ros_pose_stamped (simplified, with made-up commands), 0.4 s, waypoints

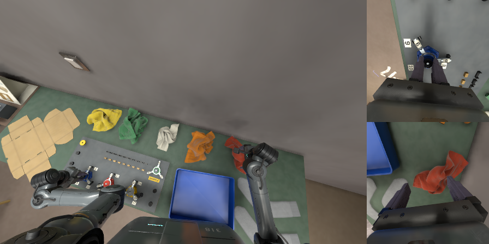R 300 -330 144, 0 0 -100, 100 0 0, 94. L 137 616 57, 0 0 -100, 93 -37 0, 23. Base. Camera 216 4 869, 36 2 -93, 7 -100 0
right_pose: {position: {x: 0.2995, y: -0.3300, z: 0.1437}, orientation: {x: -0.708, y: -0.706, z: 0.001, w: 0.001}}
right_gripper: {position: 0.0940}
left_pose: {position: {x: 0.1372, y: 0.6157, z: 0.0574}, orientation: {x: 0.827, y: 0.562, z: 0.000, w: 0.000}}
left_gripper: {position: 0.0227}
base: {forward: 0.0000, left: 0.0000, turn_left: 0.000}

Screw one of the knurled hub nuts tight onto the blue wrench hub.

right_pose: {position: {x: 0.2994, y: -0.3302, z: 0.1437}, orientation: {x: -0.708, y: -0.706, z: 0.001, w: 0.001}}
left_pose: {position: {x: 0.1370, y: 0.6168, z: 0.0574}, orientation: {x: 0.903, y: 0.430, z: 0.003, w: 0.002}}
left_gripper: {position: 0.0377}
